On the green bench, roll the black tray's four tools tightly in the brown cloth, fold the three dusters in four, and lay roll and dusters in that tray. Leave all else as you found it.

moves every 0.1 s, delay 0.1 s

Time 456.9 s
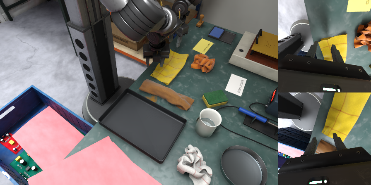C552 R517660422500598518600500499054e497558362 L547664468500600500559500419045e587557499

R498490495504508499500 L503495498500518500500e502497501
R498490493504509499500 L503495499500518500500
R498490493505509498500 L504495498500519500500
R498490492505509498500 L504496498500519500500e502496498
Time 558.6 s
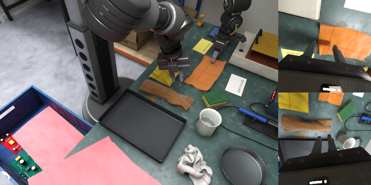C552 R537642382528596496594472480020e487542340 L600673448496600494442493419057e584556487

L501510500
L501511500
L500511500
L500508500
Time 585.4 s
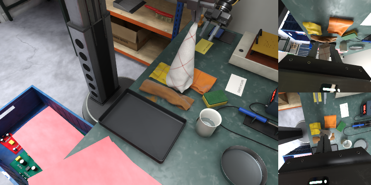C552 R547586401521594528585497447002e493512336 L575637440454572448574498433037e592552527

R509506516504506501500 L496508499496488507500
R506504510 L497505499497492504500
R502501503501501500500
hold
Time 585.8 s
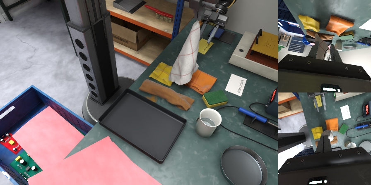C552 R550588406522593530582500442002e496515338 L574639440457567439581500442037e589556532

hold
hold
hold
hold
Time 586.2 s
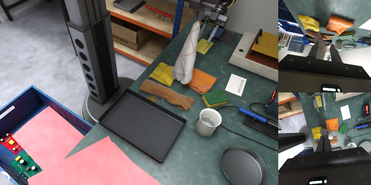C552 R549588405522593531582500442002e495515338 L574639440457567439581500442037e588556532

hold
L500500500
hold
hold
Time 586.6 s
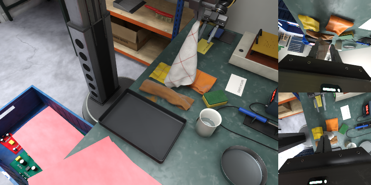C552 R549588405522593531582500442002e495515338 L574639440457567439581500442037e588556532

hold
hold
hold
hold
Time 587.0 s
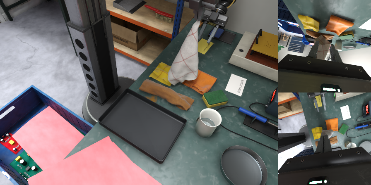C552 R549588405522593531582500442002e495515338 L574639440457567439581500442037e588556532

hold
hold
hold
hold
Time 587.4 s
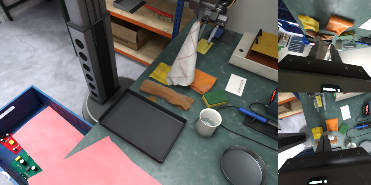C552 R549588405522593531582500442002e495515338 L574639440457567439581500442037e588556532

hold
hold
hold
hold
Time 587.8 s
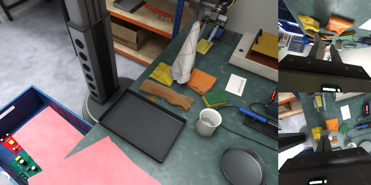C552 R549588405522593531582500442002e495515338 L574639440457567439581500442037e588556532

hold
hold
hold
hold
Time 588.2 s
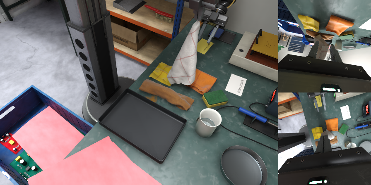C552 R549588405522593531582500442002e495515338 L574639440457567439581500442037e588556532

hold
hold
hold
hold
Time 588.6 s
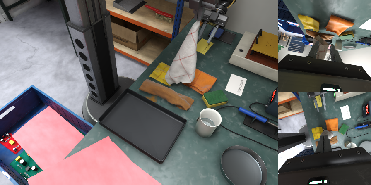C552 R549588405522593531582500442002e495515338 L574639440457567439581500442037e588556532

hold
hold
hold
hold
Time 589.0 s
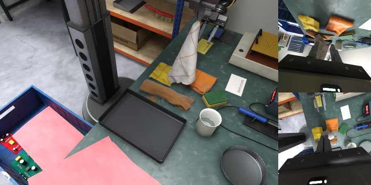C552 R549588405522593531582500442002e495515338 L574639440457567439581500442037e588556532

hold
hold
hold
hold
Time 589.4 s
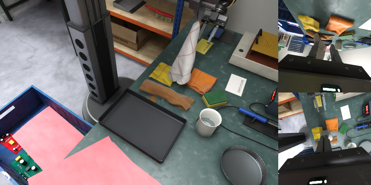C552 R549588405522593531582500442002e495515338 L574639440457567439581500442037e588556532

hold
hold
hold
hold
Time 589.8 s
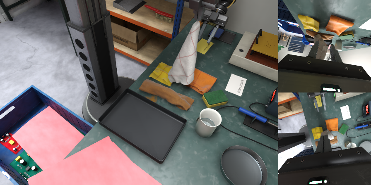C552 R549588405522593531582500442002e495515338 L574639440457567439581500442037e588556532

hold
hold
hold
hold
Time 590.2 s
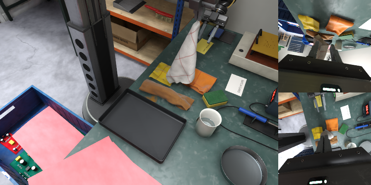C552 R549588405522593531582500442002e495515338 L574639440457567439581500442037e588556532

hold
hold
hold
hold
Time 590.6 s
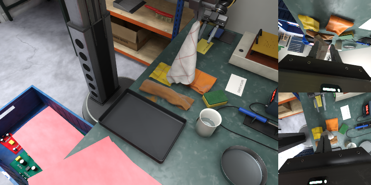C552 R549588405522593531582500442002e495515338 L574639440457567439581500442037e588556532

hold
hold
hold
hold
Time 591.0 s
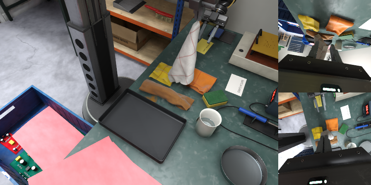C552 R549588405522593531582500442002e495515338 L574639440457567439581500442037e588556532

hold
hold
hold
hold
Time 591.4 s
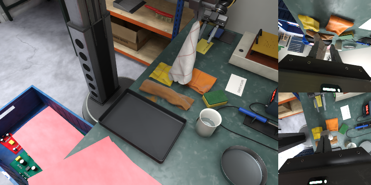C552 R549588405522593531582500442002e495515338 L574639440457567439581500442037e588556532

hold
hold
hold
hold
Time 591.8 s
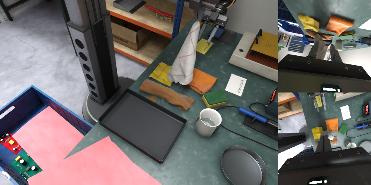C552 R549588405522593531582500442002e495515338 L574639440457567439581500442037e588556532

hold
hold
hold
hold
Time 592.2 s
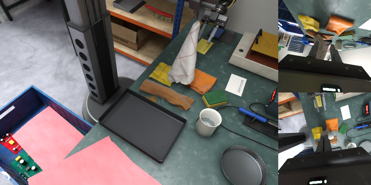C552 R549588405522593531582500442002e495515338 L574639440457567439581500442037e588556532

hold
hold
hold
hold
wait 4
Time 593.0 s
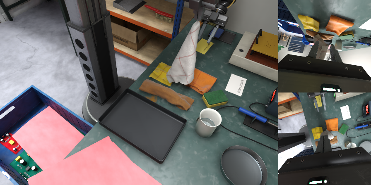C552 R549588405522593531582500442002e495515338 L574639440457567439581500442037e588556532

hold
hold
hold
hold
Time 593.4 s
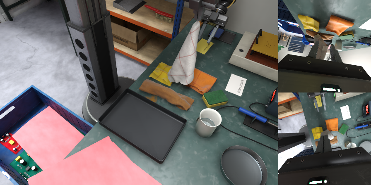C552 R549588405522593531582500442002e495515338 L574639440457567439581500442037e588556532

hold
hold
hold
hold
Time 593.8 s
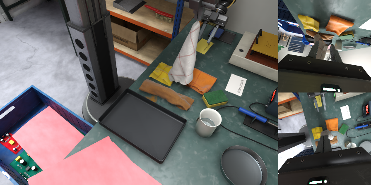C552 R549588405522593531582500442002e495515338 L574639440457567439581500442037e588556532

hold
hold
hold
L497500495499499501497
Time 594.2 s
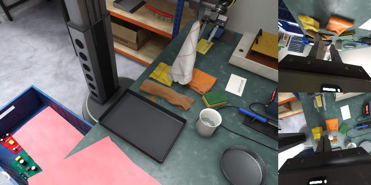C552 R549588405522593531582500442002e495515338 L574639440457567439581500442037e588556532

L494500490498497502500
L492500486497496502500
L492500484496496502500
L490501482495496502500
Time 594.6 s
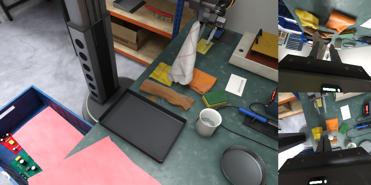C552 R549588405522593531582500442002e495515338 L571639435458563435584500446034e586559531

L490500481495495502500
L489500480495494503500
L490500480495494503497e493511495
L490501480495495502500
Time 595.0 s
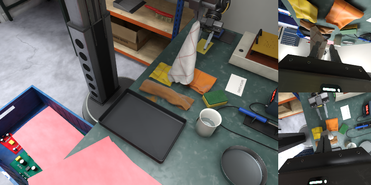C552 R549588405522593531582500442002e495515338 L566639426461556427588500453034e583565529

L490500480495495502500
L490500482495495502500
L491500484496495502500
L492500486496496502496
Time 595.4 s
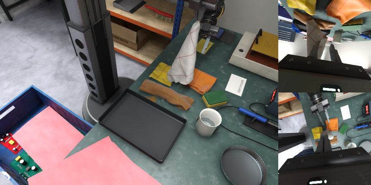C552 R549588405522593531582500442002e495515338 L562640418464550421591500459034e579570526

L495500489497497502500
L496500494498498501500
hold
hold
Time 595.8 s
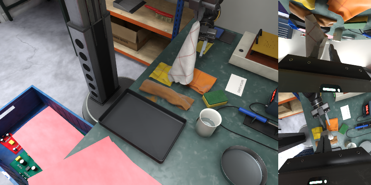C552 R549588405522593531582500442002e495515338 L560639415466547418592500462030e577572525

hold
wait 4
L499502497
L498504494
L497504492
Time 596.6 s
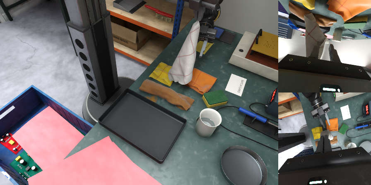C552 R549588405522593531582500442002e495515338 L560640415466547418592500462030e576573524

L496505491500500500497
L496506490
L496506490
L496505490
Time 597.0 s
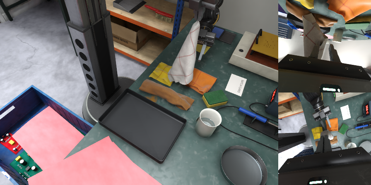C552 R549588405522593531582500442002e495515338 L559642411466547418592500462030e575575520

L496505491
L497505492
L498504494
L499502496
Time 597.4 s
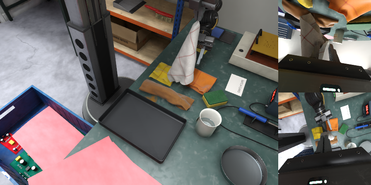C552 R549588405522593531582500442002e495515338 L557645407466547418592500462027e573576516

hold
hold
L500499500500500500493
hold
L500500500
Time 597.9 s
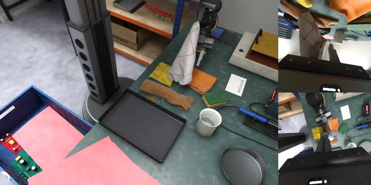C552 R549588405522593531582500442002e495515338 L557645406466547418592500462027e573577515

hold
L499500500500500500493
hold
hold
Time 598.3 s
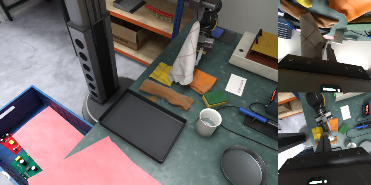C552 R549588405522593531582500442002e495515338 L557645406466547418592500462013e573577515

L500500500500500500495
hold
L500500500500500500497
hold
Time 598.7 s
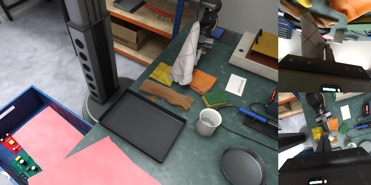C552 R549588405522593531582500442002e495515338 L557645406466547418592500462002e573577515

L500500501500500500497
hold
hold
hold
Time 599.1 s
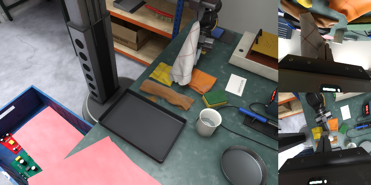C552 R549588405522593531582500442002e495515338 L557645406466547418592500462002e573577515

hold
hold
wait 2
R499501505499500501500 L505498514505501498500
R498502509 L510496529509502496500
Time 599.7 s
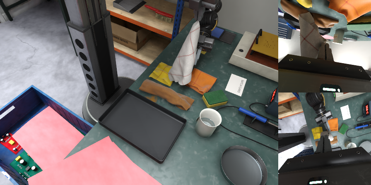C552 R549588406521593530582500442002e496515339 L558645408466549420592500461002e574575517

R498502511498500501500 L513494536510503495500
R497503511 L512494536511503496500
R497504510499500501500 L511493534511502496500e517477518
R497505509499500501500 L510493532511502495500
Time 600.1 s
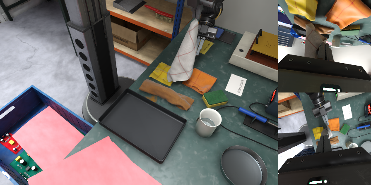C552 R548590410520594528582500442002e499515342 L563642424468563430591500459002e582567527

R497505510498500501500 L510492531511503495500
R497505511498500501500 L509491531511503496500
R497505511 L509490532511503495500
R497506511499500501500 L508489531511503495500
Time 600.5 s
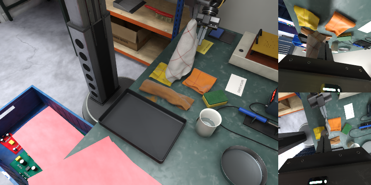C552 R547592414519595526582500443002e502516345 L567639435470574440590500456002e586560532

R497507511498500502500 L508487530511503495500
R497507511 L508486529511503494500
R497508511499500501500 L507485529511503494500
R497509511498500501500 L506484528511503495500
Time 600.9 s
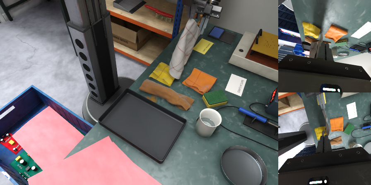C552 R546595420517596524582500443002e507518350 L571632450476586456588499452002e591549538

R497508511e509501512 L505484526512503495500
R497508511499501501500 L505485524512502494500
R497508509499500501500 L504485522510502494500e509481497
R497508509499500501500 L503485520509502495500
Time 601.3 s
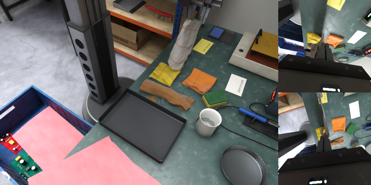C552 R545598424515596522582500442002e510519354 L573627460482593469586500450002e594543539

R497508509498500501500 L502485519509503495500
R497509510 L501486518509503495500
R498509509499500501500 L501486517509502495500
R498508509499500501500 L500486516509502495500
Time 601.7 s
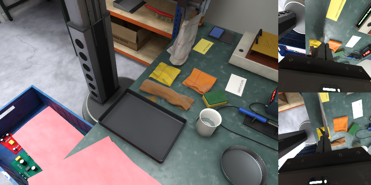C552 R544603428514597520582500443002e513522359 L574619469490598483584500446002e597535537

R497507508 L500487514509502495500e508484484
R497507507499501501500 L499488512509502495500e509481480
R498507507 L499488510508502496500e508481481
R499507506499500500500 L499489509507502497500e506484483
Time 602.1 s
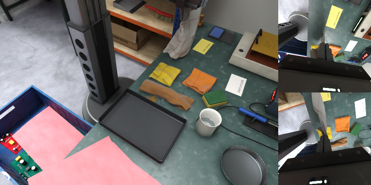C552 R543606432513597519581501442002e515524363 L574614474497600495583500444002e600528530

R498506506499500500500 L498490508506501497500e505487485
R498505506499500501500 L498491508505501496500e504488485
R498505505499500501500 L498492507505502496500e504487483
R499505504 L498493505505501497500e504487483
